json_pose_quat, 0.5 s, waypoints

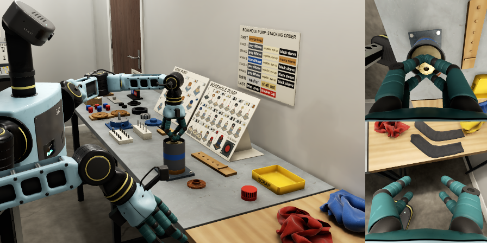R 476 -329 240, 60 22 -77, 34 -94 0, 56, tips 19 -36 131, 19 36 131, -19 36 131, -19 -36 131. L 413 481 159, 0 0 -100, 91 41 0, 0, tips 20 2 127, 19 -7 130, -19 -5 129, -19 6 130. Base. Camera 549 -1050 708, -6 95 -30, 100 7 0
{"right": {"position": [0.476, -0.329, 0.240], "rotation": [0.060, -0.926, -0.161, -0.336], "gripper": 0.056, "thumb": [0.019, -0.036, 0.131], "index": [0.019, 0.036, 0.131], "middle": [-0.019, 0.036, 0.131], "ring": [-0.019, -0.036, 0.131]}, "left": {"position": [0.413, 0.481, 0.159], "rotation": [0.002, 0.542, 0.840, -0.001], "gripper": 0.000, "thumb": [0.020, 0.002, 0.127], "index": [0.019, -0.007, 0.130], "middle": [-0.019, -0.005, 0.129], "ring": [-0.019, 0.006, 0.130]}, "base": [0.000, 0.000, 0.000]}

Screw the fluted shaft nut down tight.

{"right": {"gripper": 0.057, "thumb": [0.019, -0.037, 0.131], "index": [0.019, 0.037, 0.131], "middle": [-0.019, 0.037, 0.131]}, "left": {"position": [0.413, 0.483, 0.161], "rotation": [0.002, 0.926, 0.378, 0.000], "thumb": [0.019, -0.018, 0.114], "index": [0.019, 0.030, 0.101], "middle": [-0.019, 0.029, 0.101], "ring": [-0.019, -0.029, 0.102]}}
